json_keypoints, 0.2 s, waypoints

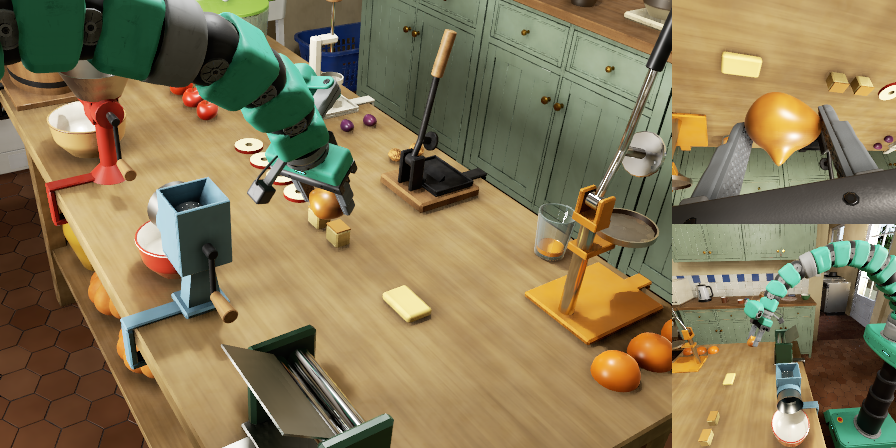R 794 69 251, 45 23 -86, -46 89 -1, 56. Camera 303 -703 808, 46 70 -55, 85 -52 4
{"arm": {"points": [739.3, 41.9, 354.2, 811.5, 35.8, 251.3, 776.2, 102.9, 250.5]}}

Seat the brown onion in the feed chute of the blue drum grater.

{"arm": {"points": [709.5, 73.5, 372.8, 776.7, 81.7, 268.5, 737.9, 134.8, 268.3]}}
